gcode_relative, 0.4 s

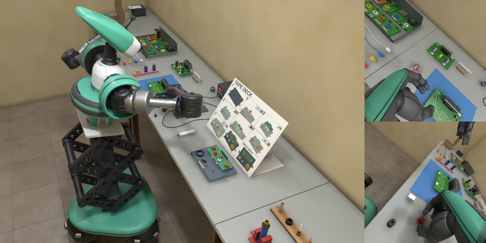R 348 51 18, -1 7 -100, 1 100 7, 12, tips 15 27 124, 15 66 125, 6 43 74, -10 40 66, -21 39 59. L 364 424 199, 33 -72 -61, -53 -67 51, 32, tips 15 -24 124, 24 -70 125, 6 -70 125, -10 -40 66, -21 -39 60. Base. Camera -210 -1427 1096, 34 73 -60, 91 -41 2

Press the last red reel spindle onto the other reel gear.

T1 G91 G1 X0.3 Y0.4 Z-3.7 A0.0 B0.0 C0.0 S12.3
T2 G91 G1 X0.0 Y0.0 Z0.0 A0.0 B0.0 C0.0 S31.5
